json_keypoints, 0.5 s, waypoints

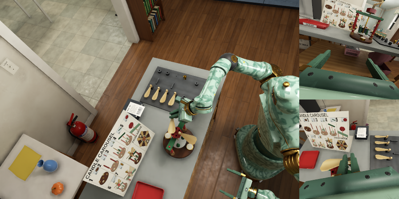R 677 -12 287, 73 -10 -68, -12 -99 2, 10. L 432 289 17, 87 -47 -17, -47 -88 3, 110. Base. Camera 598 398 1263, 18 -46 -87, -98 1 -20
{"right": {"points": [589.4, -0.6, 367.7, 678.8, 2.5, 286.3, 675.3, -27.3, 286.9]}, "left": {"points": [328.4, 345.3, 36.9, 401.5, 231.4, 19.1, 463.0, 345.9, 14.6]}, "base": [0.0, 0.0, 0.000]}

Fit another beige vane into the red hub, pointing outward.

{"right": {"points": [580.8, 80.5, 353.4, 670.2, 88.8, 273.2, 669.8, 68.8, 273.1]}, "left": {"points": [328.2, 344.8, 35.6, 401.5, 230.9, 19.0, 463.1, 345.3, 14.9]}, "base": [-0.3, -0.3, 0.000]}
